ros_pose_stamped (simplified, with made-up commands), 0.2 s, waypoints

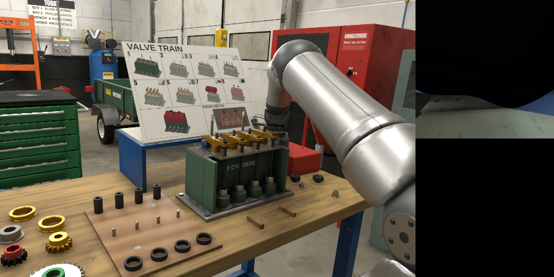R 620 -355 11, 0 0 -100, 33 -94 0, 30. Base. Camera -55 367 366, 80 -54 -26, -55 -83 4
pose: {position: {x: 0.6203, y: -0.3551, z: 0.0106}, orientation: {x: -0.986, y: -0.169, z: 0.001, w: 0.000}}
gripper: {position: 0.0304}
base: {forward: 0.0000, left: 0.0000, turn_left: 0.000}

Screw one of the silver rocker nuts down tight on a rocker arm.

pose: {position: {x: 0.6212, y: -0.3550, z: 0.0085}, orientation: {x: -0.986, y: -0.169, z: 0.000, w: -0.001}}
gripper: {position: 0.0003}
base: {forward: 0.0000, left: -0.0001, turn_left: 0.000}
